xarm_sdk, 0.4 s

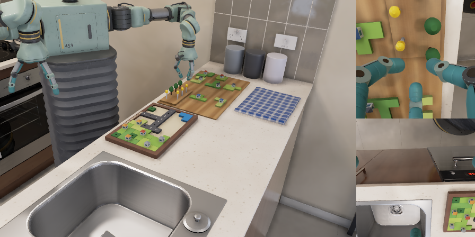R 424 -222 234, 0 0 -100, 0 100 0, 142, tips 0 -82 147, 71 41 147, -71 41 147. L 251 468 89, 0 -1 -100, -54 -84 1, 32, tips 0 24 146, 21 -12 147, -21 -12 147. Base. Camera 1512 -333 694, -74 45 -49, 50 87 5
right.set_servo_cartesian([423.6, -222.1, 233.7, 180.0, -0.1, -180.0])
right.set_gripper_position(850)
right.move_thumb(0.0, -81.8, 146.7)
right.move_index(70.7, 40.8, 146.7)
right.move_middle(-70.7, 40.8, 146.7)
left.set_servo_cartesian([251.2, 468.0, 88.9, 179.4, -0.6, -32.9])
left.set_gripper_position(190)
left.move_thumb(0.0, 23.5, 146.3)
left.move_index(20.6, -12.0, 146.5)
left.move_middle(-21.1, -11.8, 146.7)
base.move(0.0, 0.0, 0.0)

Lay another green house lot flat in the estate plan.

right.set_servo_cartesian([423.7, -222.3, 233.6, 180.0, -0.1, -180.0])
left.set_servo_cartesian([186.1, 567.9, 81.4, 179.7, -0.2, -16.8])
left.move_thumb(0.0, 23.2, 146.2)
left.move_index(20.4, -12.2, 146.1)
left.move_middle(-21.4, -12.1, 146.4)
base.move(0.0, 0.1, 0.0)
